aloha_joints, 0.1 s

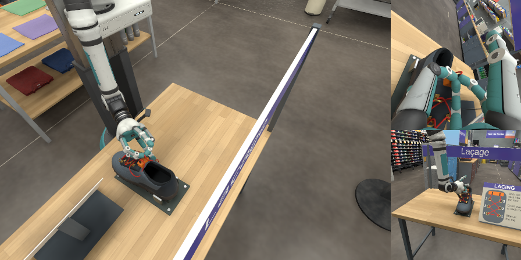R joints 34 62 110 162 66 -86, 645 -304 192, 92 -27 -28, -29 -96 -3, 0, tips 0 -9 135, 90 -30 145, 10 6 136, -2 3 131, -98 -32 141. Torso joints 859. Base. Camera 1029 -482 849, -39 46 -80, 76 65 0
[0.592, 1.080, 1.922, 2.819, 1.156, -1.495, 0.00, 0.000, -0.009, 0.135, 0.090, -0.030, 0.145, 0.010, 0.006, 0.136, -0.002, 0.003, 0.131, -0.098, -0.032, 0.141, 0.859, 0.000, 0.000, 0.000]

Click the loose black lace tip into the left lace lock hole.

[0.594, 1.079, 1.924, 2.819, 1.153, -1.496, 0.00, 0.000, 0.004, 0.125, 0.090, -0.030, 0.145, -0.002, -0.003, 0.126, 0.002, -0.002, 0.125, -0.100, -0.033, 0.140, 0.859, 0.000, 0.000, 0.000]
